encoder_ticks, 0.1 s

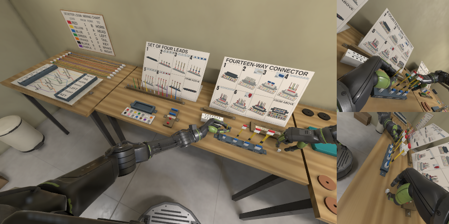R joints 66 68 -95 52 -38 64 82, 447 -499 839, -2 3 -100, 47 88 2, 10, tips 15 29 124, 15 65 126, 7 44 74, -10 40 66, -22 39 60. L joints 43 -3 -78 48 25 24 103, 493 -240 883, -17 -99 -4, -98 17 -9, 0, tips 15 -43 123, 23 -51 125, 6 -51 124, -10 -43 56, -22 -42 51. Torso joints 460. Base. Head 6 49. Camera 101 4 1426, 65 7 -75, 10 -99 0
2803,2818,972,2644,1616,2782,2982,10,15,29,124,15,65,126,7,44,74,-10,40,66,-22,39,60,2532,2012,1156,2589,2328,2327,3221,0,15,-43,123,23,-51,125,6,-51,124,-10,-43,56,-22,-42,51,460,0,0,2048,2116,2602

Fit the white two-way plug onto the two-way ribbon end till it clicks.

2805,2780,976,2590,1597,2838,2901,10,15,29,124,15,65,126,7,43,74,-10,40,66,-21,39,60,2532,2012,1156,2589,2328,2327,3221,0,16,-50,121,22,-48,124,6,-49,122,-10,-42,56,-22,-42,50,460,0,0,2048,2116,2602
